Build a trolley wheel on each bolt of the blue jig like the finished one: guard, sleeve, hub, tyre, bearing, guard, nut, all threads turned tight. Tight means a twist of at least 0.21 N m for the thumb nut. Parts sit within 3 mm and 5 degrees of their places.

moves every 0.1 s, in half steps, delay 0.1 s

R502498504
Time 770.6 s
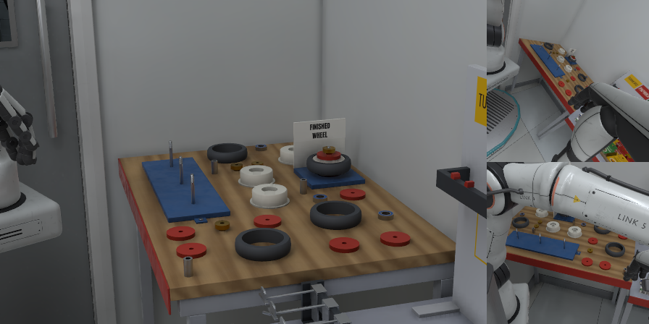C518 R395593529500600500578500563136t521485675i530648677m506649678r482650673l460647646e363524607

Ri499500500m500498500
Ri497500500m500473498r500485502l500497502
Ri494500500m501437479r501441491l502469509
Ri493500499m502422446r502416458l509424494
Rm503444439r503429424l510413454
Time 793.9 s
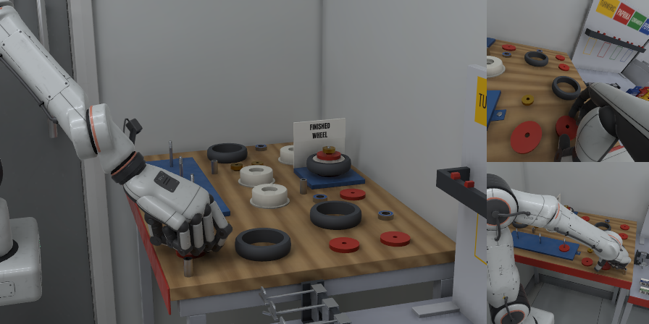C518 R473654581508596526595500468026t524533655i523599657m509562605r486557594l470556584e363537616

Rt500508498i502492496m500499495r500500496l501500496
Ri501492497r500500496
R500496500500498500500t501510496i501491497m500500495r500500496l501501496
R500480504500496500500m500500495r500500496
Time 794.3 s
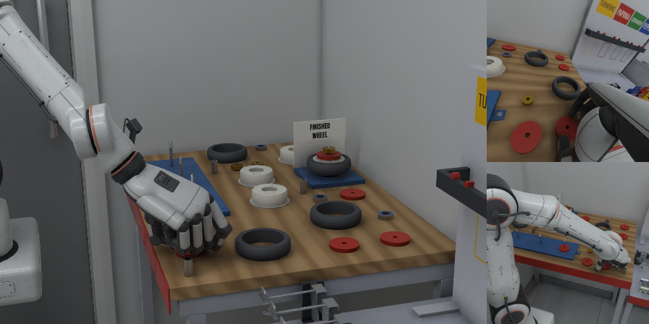C518 R473654581508596526595501468026t523532656i524598656m509561601r486557590l470556581e363537616

R499458513500492500500r500501496l501501497
R498440542500482500500m500500496r500501496l500501497
R499434570500472500500m501500496r500501496l500501497
R500440589500468500500
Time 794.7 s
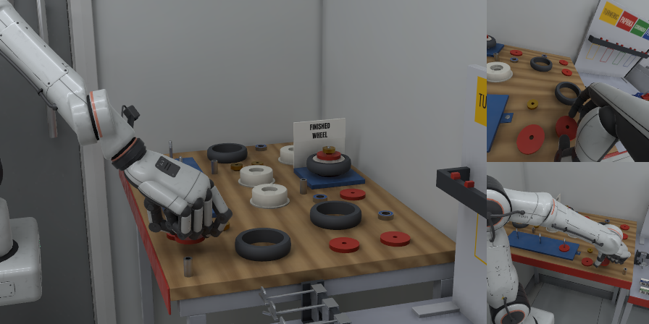C518 R473646585507596527597500475026t524533655i524598657m509561596r486557585l470557577e359537619

R498450598501466502500m500501496r499501496l500501497
R497460603503464501500
R498466605503464501500
R497472607503464501500m500502498r500502499l500501499
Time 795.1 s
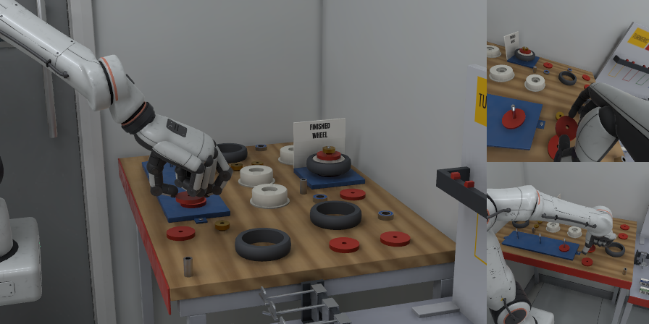C518 R472635605500597526600500499026t524533655i524598657m509562591r486558581l469559573e351537622

R497476612504462500500
R498480611504462500500
R498484611504464500500r499502499
R497490612504464500500
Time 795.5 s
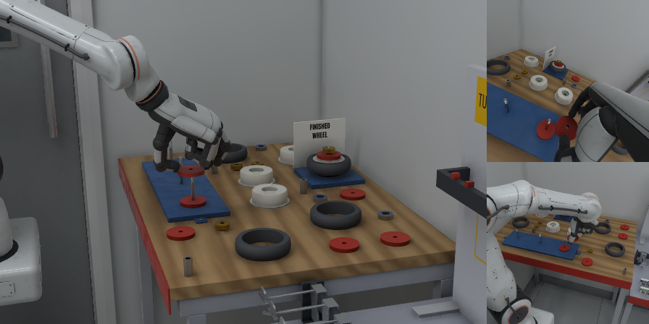C518 R471630629492597525596501527027t524533655i524598657m509564589r486560580l469560572e350537621

R497494612504464500500
R498504609504464500500
R496512599504468498500
R497520571504476498500
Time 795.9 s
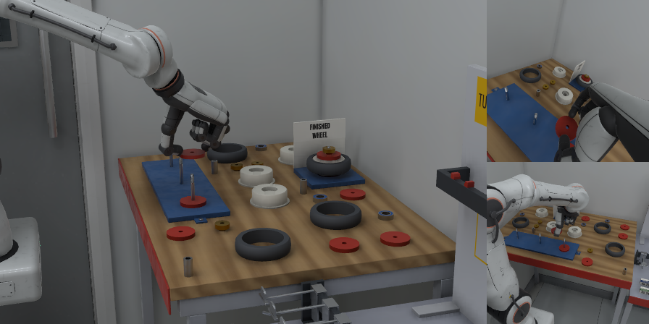C518 R470629652485596522586501551027t524533655i524598657m509564589r485561579l469560572e356537619

R497524540504484500500
R500516515
R500506504
hold
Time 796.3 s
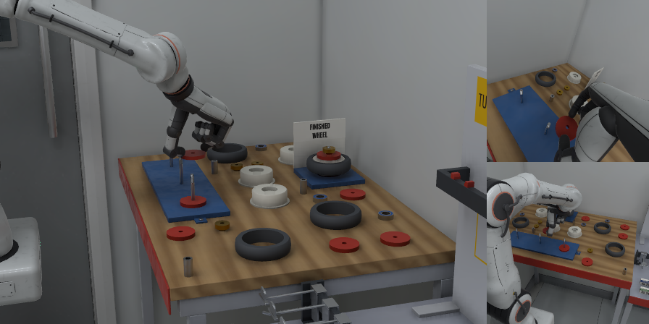C518 R470633663482596521578501562027t524533655i524598657m509564589r485561579l469560572e362537619

hold
R488500512
R473500524
R464500532501500497500
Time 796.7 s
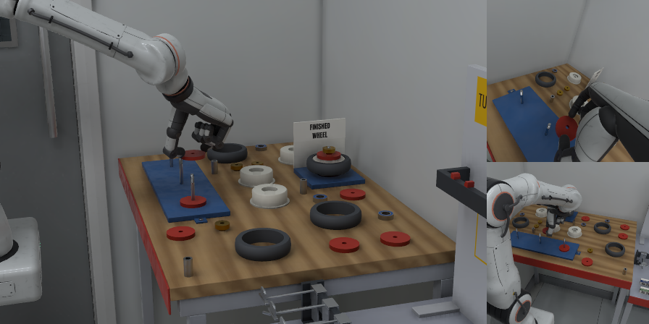C518 R469633664482596522579500562027t524533655i524598657m509564589r485561579l469560572e361537619

R466502532
R476506521
R490508508
R499506503
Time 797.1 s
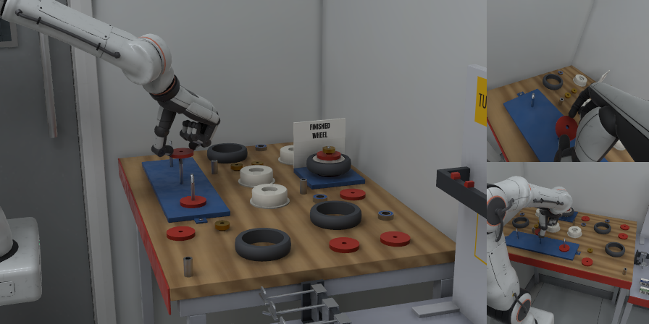C518 R463634670483596522579499562027t524533655i524598657m509564589r485561579l469560572e355537618

R500510500
R499526498
R499546498
R499556498
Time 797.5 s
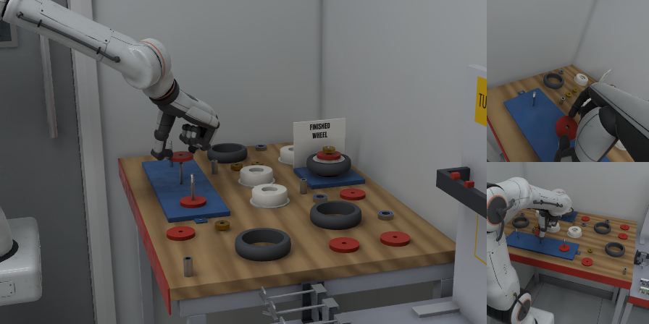C518 R462637670483596522579499562028t524532655i524598657m509564589r485561579l469560572e357537618

R500556500
R499548498
R499532498
R497514499
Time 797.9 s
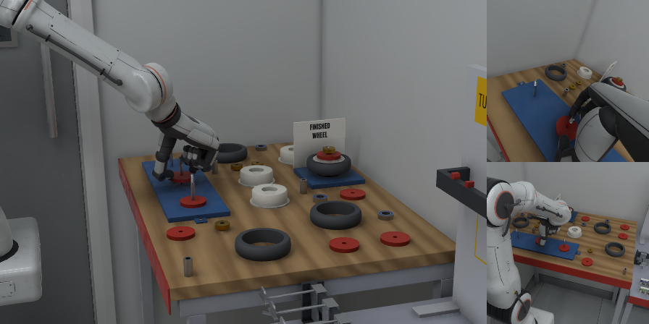C518 R463649671483596522578500562028t524532655i524598657m509564589r485561579l469560572e363537619

R497502499500500500500
R499498498
hold
Rt500507498i501493498
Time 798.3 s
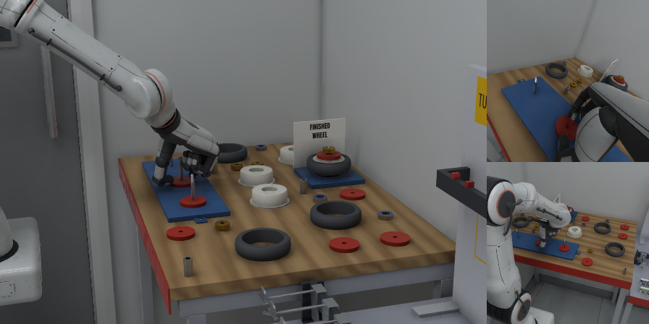C518 R462651670483596522578500562028t524532655i524598657m509564589r485561579l469560572e364537619

R500498500500498500500t500502499i500498499
R500496500t500499500i500501500
R502480495500498500500t500498500
R505460485t500497500i500503500
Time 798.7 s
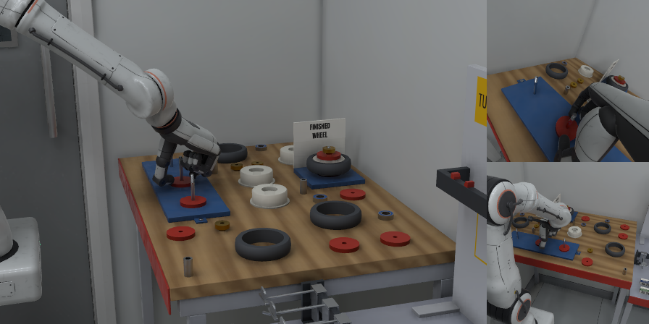C518 R463651670483596522578500563028t524532655i524598657m509564589r485561579l469560572e364537619

R517448456t499497502i499504502m500499505r500498503l501498503
R527448428t499499502m500498510r500499505l500498504
R531460409t499501501m500497511r501496506l501497508
R529472399m500499510r500498508l500499505
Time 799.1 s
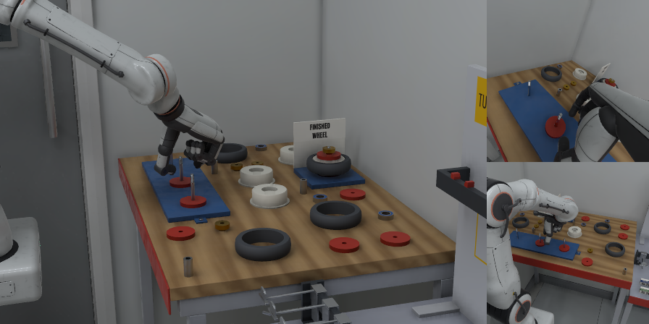C518 R466641662483596522578499563032t523529657i523602658m509563594r485559582l469558575e361537619

R523484393m500500507r500500506l500500504
R516490392r500501505l501500502
R509498390r500500503l501500502
R502504391r500500503l501500502
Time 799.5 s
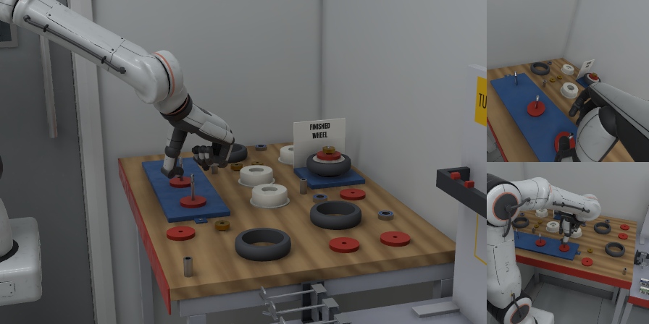C518 R471637640483596523578499563030t523531656i523602659m509562604r486558590l469557581e366537617

R493510390m500500501r500499502l500500502
R486514393r500499502
R482522399l501499501
R479530409l501499501
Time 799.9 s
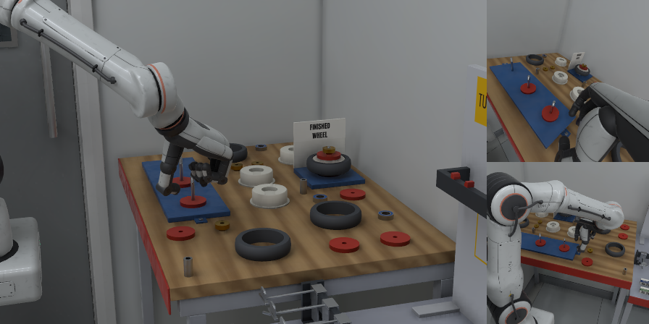C518 R470638616483596523578499563030t522531656i523602659m509562605r486557593l469557583e371538613

R482534436496500502500
R488530466
R495518487
hold
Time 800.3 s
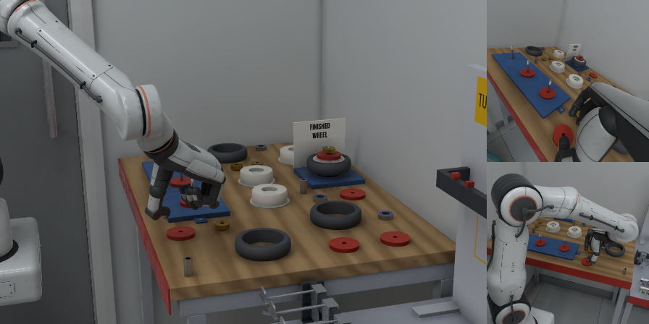C518 R467645602483596522578499563030t522531656i523602659m509562606r486557594l470556584e375539609

hold
hold
hold
hold
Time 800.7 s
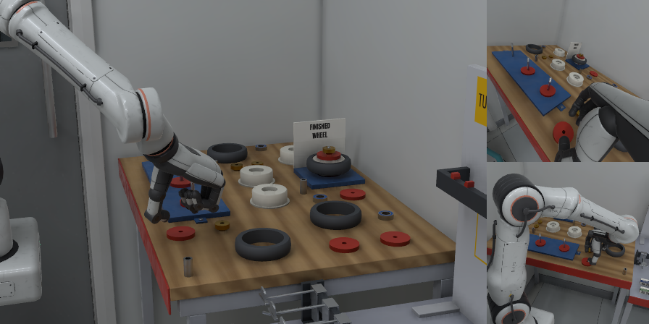C518 R467645602483596521578500563030t522531656i523602659m509562606r486557594l470556584e376539609

hold
R499498503
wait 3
R497510499
R497522499
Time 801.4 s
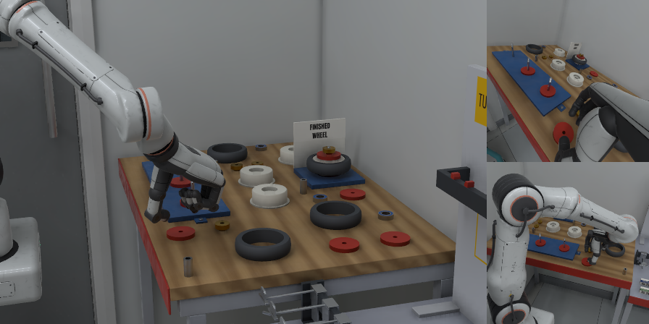C518 R467645602483596521578500563030t522531656i523602659m509562606r486557594l470556584e376539609

R499532498
R500534500
R498528501
R498518501
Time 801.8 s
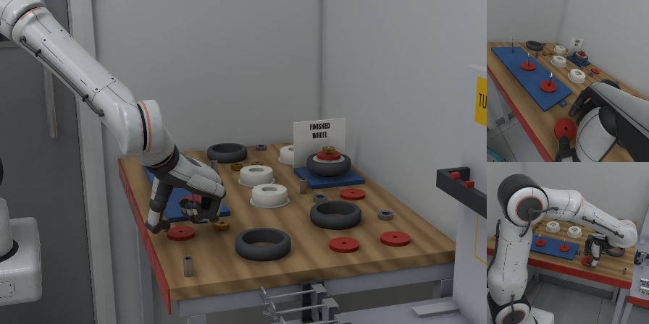C518 R467652602482596521578500563030t522531656i523602659m509562606r486557594l470556584e378540607

R498508501
hold
hold
Rt501503498i501497498
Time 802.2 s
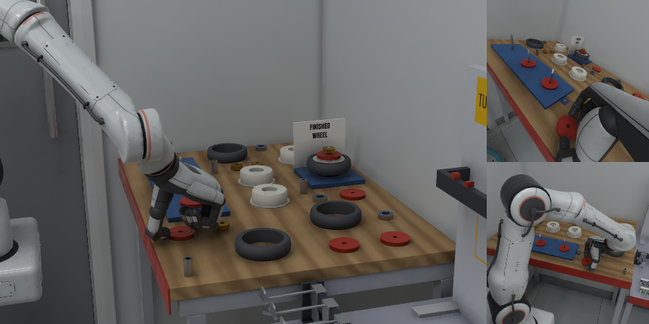C518 R467654602483596521578500563030t522531656i523602659m509562606r486557594l470556584e379540607

Rt501505498i501495498
hold
Ri501496500
Rt500501501i500496499m500500499r500500499
Rt500505500i501493497m500500496r500500496l500501497
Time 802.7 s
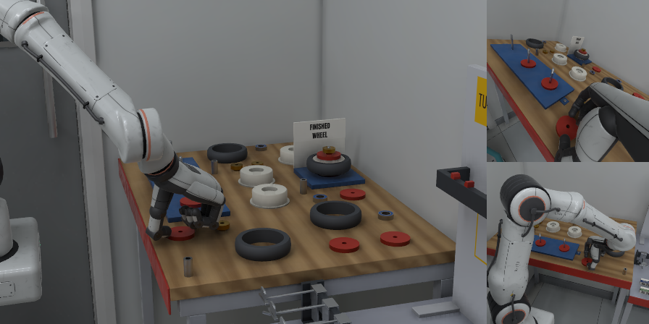C518 R467654602483596521578500563026t523533655i524599657m509562606r486557594l470556584e379540607

R500496500t500508498i501491496m500499495l501501496
R499478503t501509498m500500495r500500496
R499456509t501510496m500500495r500500496l501501497
R498432531m500500496r500500496l501501497
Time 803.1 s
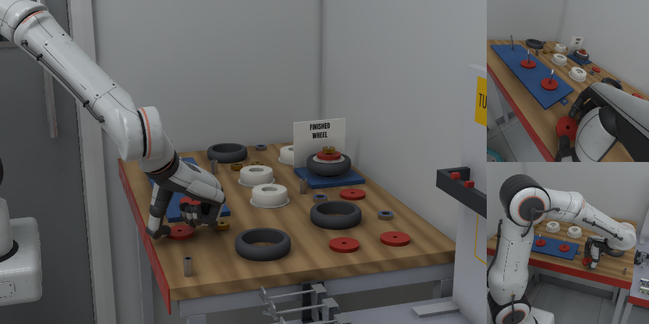C518 R467652602483596521578500563026t523532656i524598656m509561601r486557590l470557581e378540608

R495422556m500500496r500501496l500501497
R494430578500498500500m500500496r500501496l500501497
R494446596
R494462604503498501500m500500496r500501496l500501497
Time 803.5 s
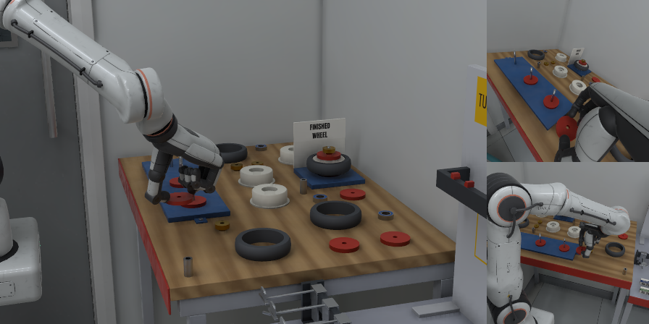C518 R466638613483596521578500563026t523533656i524598656m509562595r486557585l470558577e368537614

R492474607
R493482609502498499500m500501497r499501497l500501497
R494486611
R494492611m500502498r499502498
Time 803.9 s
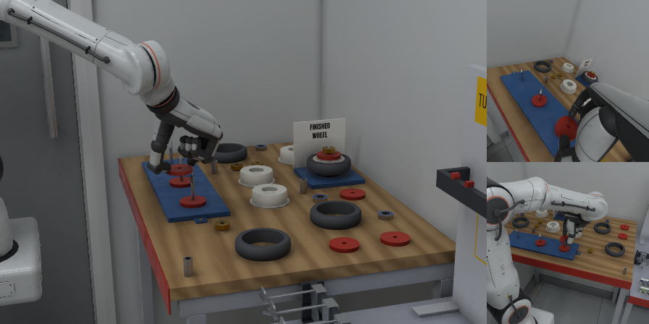C518 R465631636482596520577501564026t523533656i524598656m509562591r486558581l469559574e359537619

R493496609
R493498609504498498500
R493502609r500502499
R494506611
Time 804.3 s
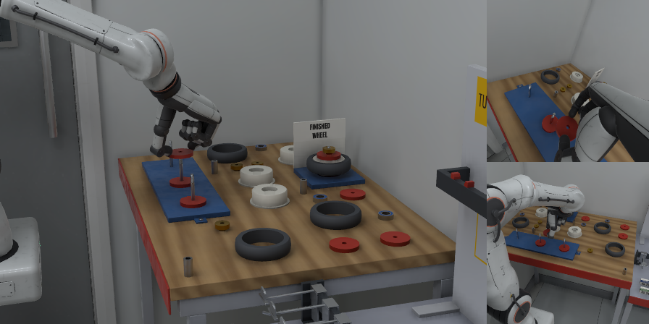C518 R463630660482596520576501565027t523533656i524598656m509564589r486560580l469560572e356537619

R493508609502500499500
R494508606
R494508600
R495508576504500498500
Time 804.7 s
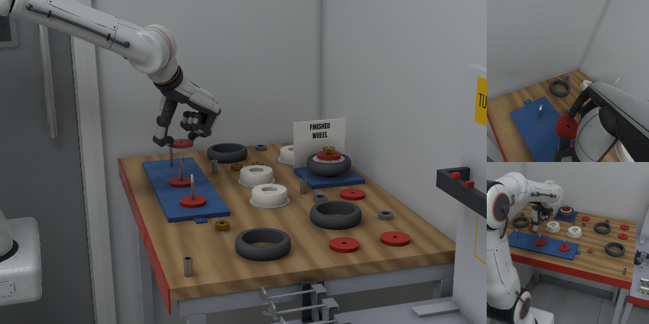C518 R462632684481596519575502566027t523533656i524598656m509564589r486561579l469560572e359537619

R497506549
R500502522
hold
hold
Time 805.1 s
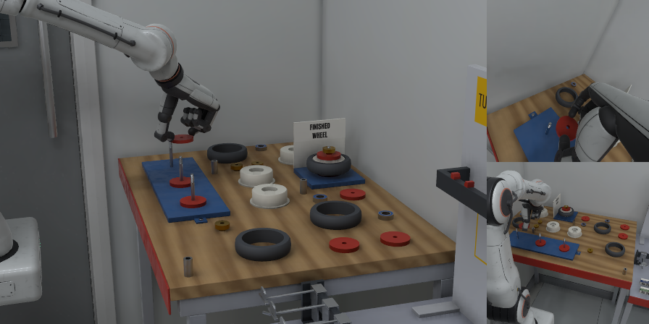C518 R461633696481596520575501566027t523533656i524598656m509564589r486561579l469560572e362537620

hold
hold
hold
hold
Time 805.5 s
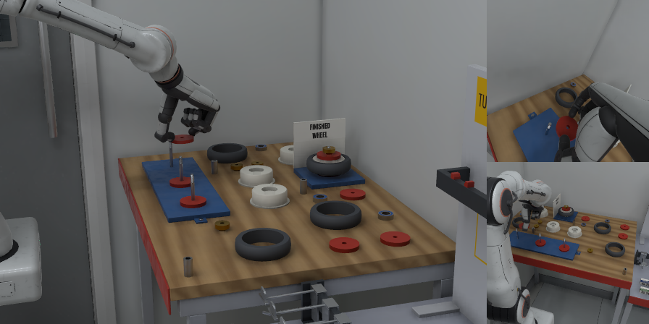C518 R461633696482596521575500566027t523533656i524598656m509564589r486561579l469560572e362537620

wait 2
R487500510
R472500522502500499500
R465502530
R465502530
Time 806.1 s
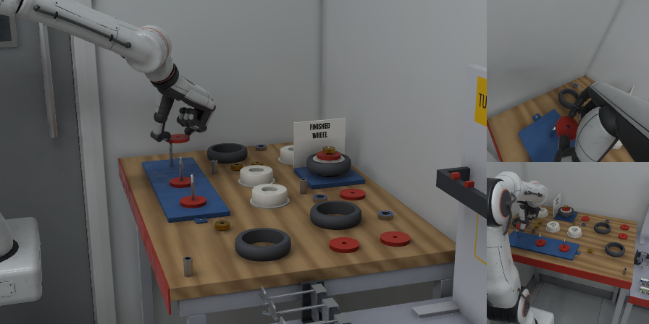C518 R457633699482596521575499566027t523533656i524598656m509564589r486561579l469560572e361537619

R477504518
R490506506
R498508501503500501500
R499510498
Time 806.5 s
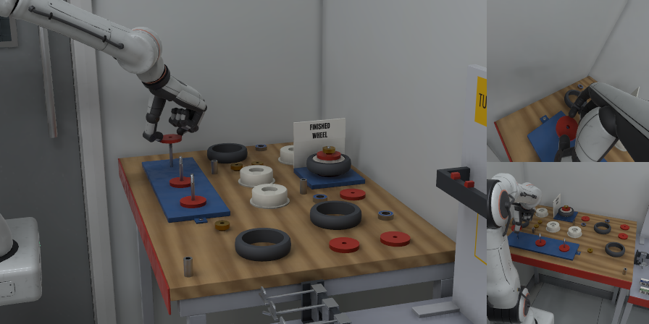C518 R453635703482596521575499566027t523533656i524598656m509564589r486561579l469560572e359537618

R499526498
R499544498
R499556498
R499556498
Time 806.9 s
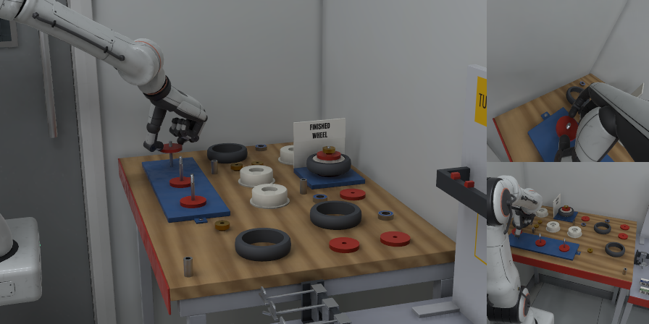C518 R453642703481596522575499566027t523533656i524598656m509564589r486561579l469560572e361537620

R499546498
R499532498
R499514498
hold
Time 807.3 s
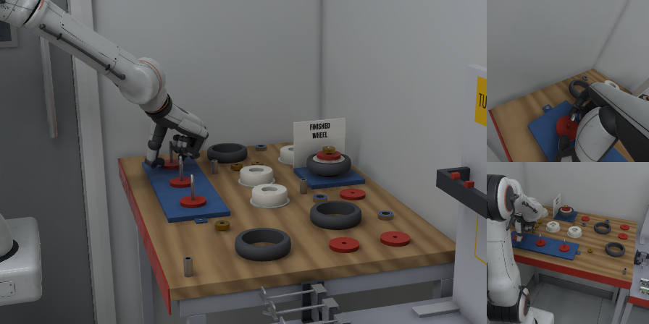C518 R453651703481596522575499566027t523533656i524598656m509564589r486561579l469560572e366537622

hold
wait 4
R498498501
hold
R499498498
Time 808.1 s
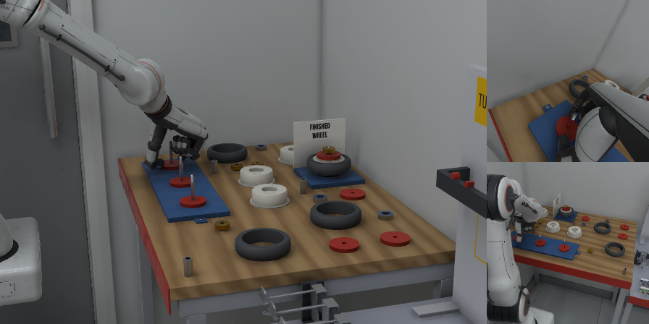C518 R453651703482596522575499566027t523533656i524598656m509564589r486561579l469560572e366537622

Rt501510496i501492498
Rt500505498i500496499
R499498498500498500500t500499500i500499500
R504492498500494500500t499499502i500501500
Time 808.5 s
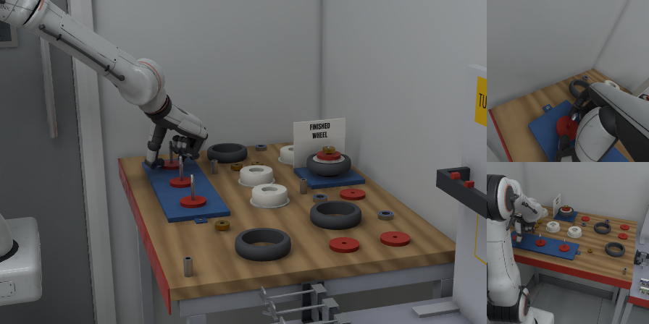C518 R453651703482596522575499566027t523533655i523599657m509564589r486561579l469560572e366537622

R509482496499492498500t498499503i500502499
R521478493497486497500t499498504m500500501r500500501l500500501
R540480492497476497500t500499501i499503501m500499505r500498503l501498503
R554486489496468495500t501500498m500499508r500499505l500499505
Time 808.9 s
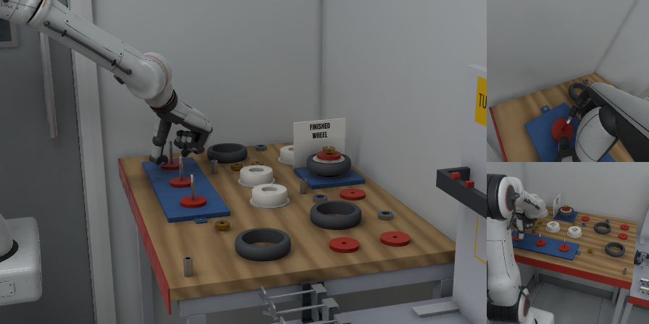C518 R457648702481596519569499573030t522531659i523601656m509564590r486561580l469560573e368537623

R557490487498466494500m500500508r500496506l501497507
R557492487498468494500m500500508r500498508l500499505
R557496487495468493500m500499507r500500505l500500504
R554498489495468493500m500499506r500501505l501500502
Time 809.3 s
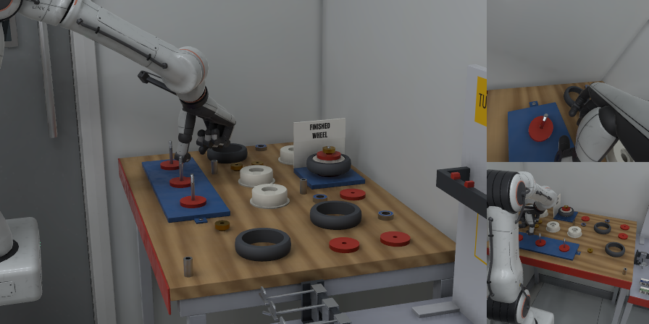C518 R469646700482598511548499588030t523531656i523602658m509563600r486557588l469557580e381540627

R552498489498470494500r500500503l501500502
R542498491498476494500r500500503l501500502
R529498492498484496500m500500501r500499502l500499502
R514498496499490498500r500499502
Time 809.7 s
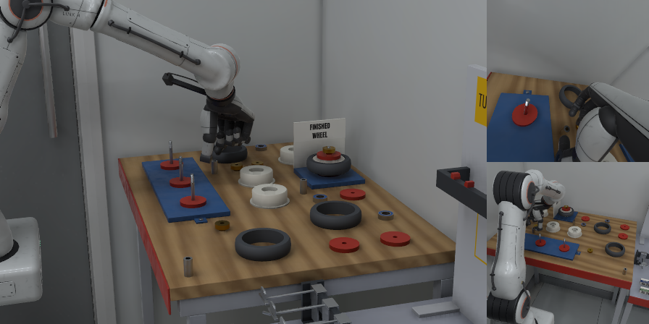C518 R480646698484599505529500596030t523532656i523602658m509562605r486558592l470557583e394545630

R506498498l500499501
R499498498l501499501
hold
hold
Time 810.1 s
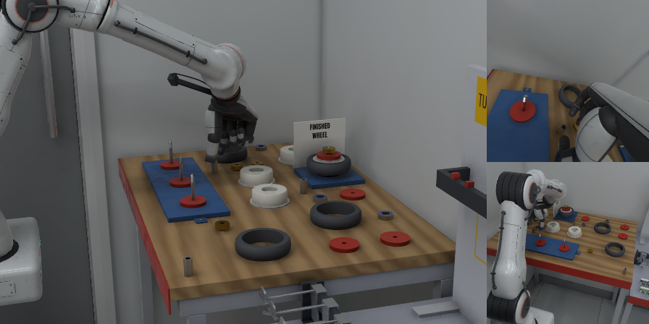C518 R481646697485599504526500597030t523532656i523602658m509562605r486557594l470555584e397546631

R495506498t501505499i501494499
R491514499t502511499i502489499
R493520499t501505499i501494498m500500498r500501498l500500499
R497522499t500497499i500498499m499500500r500501500l500501500
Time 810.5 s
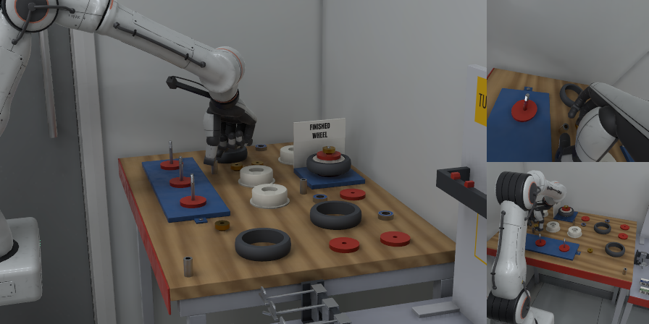C518 R480648697484599504526500597019t524538655i524595657m509562605r486557594l470555584e397546631

R497520499t500499500i500497500
R497514499t500503500m500500501r500500501l500500501
R499508498t500506500
Rt501506498i501495498r500500499l501500500
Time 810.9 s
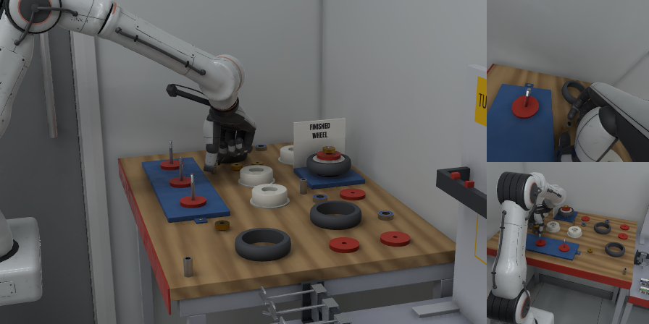C518 R480652697485599504526500597017t524539655i524592657m509562605r486558594l469556585e398547631

Rt501514495i502486494m500500496r500500496l501501497
Rt500499500i500499500m500500501r499500500l501500500
Rt500499500i500498500m500500497r500500497l500500497
R497498499t500493503i499503503m500500503r500500502l500499502
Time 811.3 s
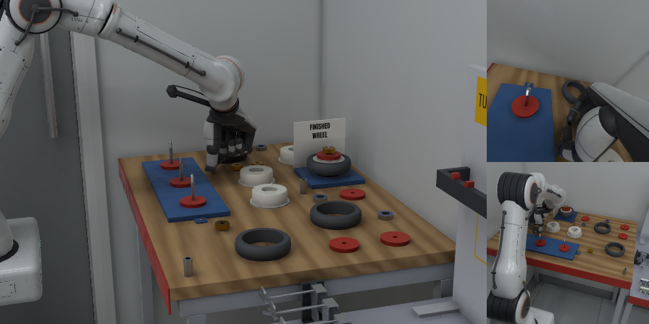C518 R481652697485599504526500597006t524546653i525585655m509562604r486557592l470556583e398547631

Rt501500500i500498500m499500500r500499500l500499500
Rt500502501i500500501m500500503r500500502l500500502
Rt500508500i501496500r500500501
Rt499506501i500496501
Rt500505500i500495500
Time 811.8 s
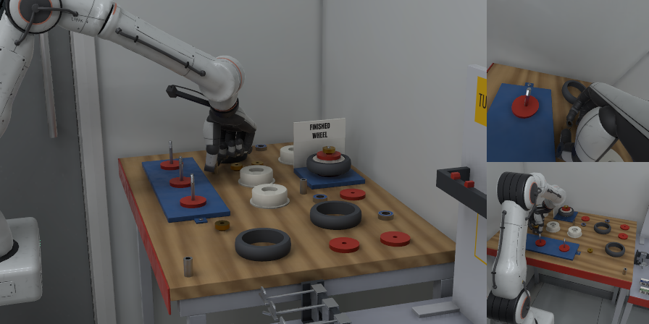C518 R480652697485599504526500597007t525546654i525586656m509561605r486557593l469555584e398547631

Rt500503500i500495500
Rt500500499i500498499m500500499
Rt501502498i501497498m500500496r500501496l501500497
R497496497500502500500t501505497i501495496m500499495r500500496l501501496
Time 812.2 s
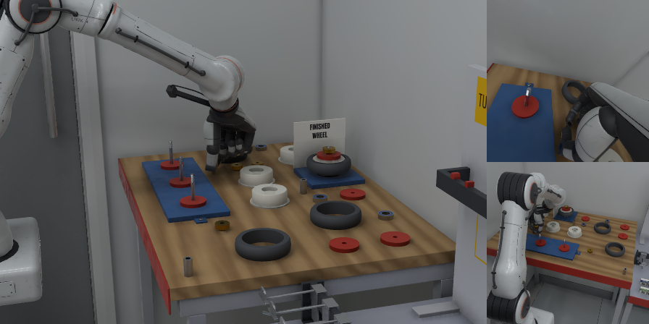C518 R480652697485599504526500597002t524549655i526582657m509562605r486557594l469556584e398547631

R493482499500506500500m500500495r500500496
R486466502500510500500t501507498i501494498m500500495r500500496l501501496
R467452505501520497500t500506498m500500495r500500496
R451448507499530498500m500500496r500501496l501501497
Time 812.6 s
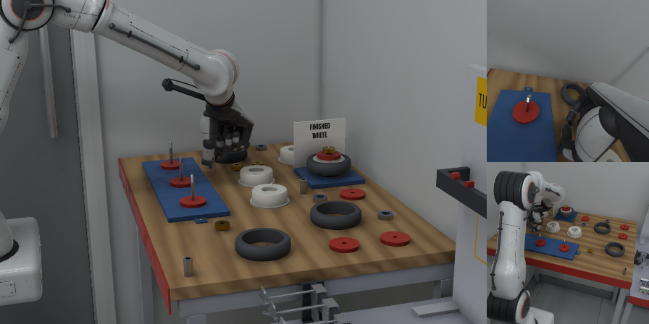C518 R478648698485599505532500595000t525550654i526581656m509562598r486557588l470557579e395545631

R443446509500534500500i501494497m500500496r499501496l500501497
R443448509500534500500m500500496r499501496l500501497
R445452508500534500500m500500496r499501496l500501497
R447456509500530500500m500501496r500501497l500501497
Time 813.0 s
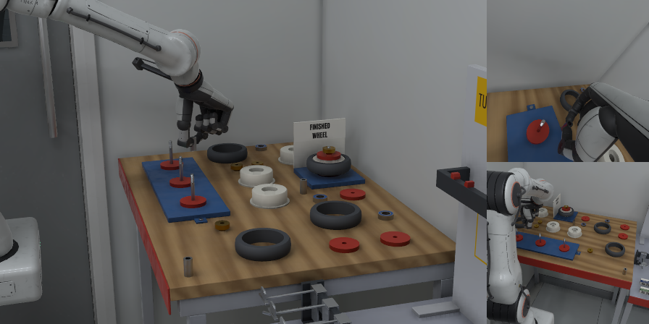C518 R466637700487599509555499583000t524550654i526581656m509561593r486558583l470558575e375539625

R459468506500522500500
R474478504500514500500m500502498r500502498l500501498
R487490501
hold
